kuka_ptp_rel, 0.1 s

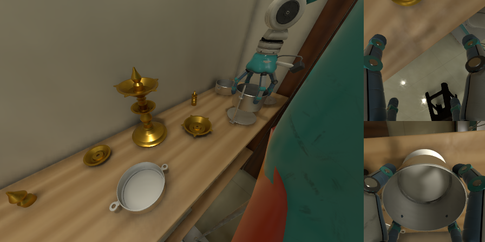R joints 32 114 -78 126 85 -41 -10, 216 -527 115, 0 0 -100, 82 57 0, 103, tips 0 -59 124, 58 0 124, 0 58 124, -58 0 124. L joints 20 98 -38 142 -99 71 -35, 251 382 168, -1 0 -100, 0 -100 0, 126, tips 0 73 123, 73 0 123, 0 -73 123, -73 0 123. Torso joints 502. Base. Head -48 41. Camera 132 -63 324, 50 -56 -66, -74 -67 0

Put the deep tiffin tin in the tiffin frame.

R: PTP_REL {A1 -0.84, A2 -1.99, A3 -0.42, A4 -1.03, A5 -2.66, A6 0.51, A7 1.95}
R: GRIP(88.6)
R: SET_index({index_x -0.1, index_y -1.0, index_z -0.3})
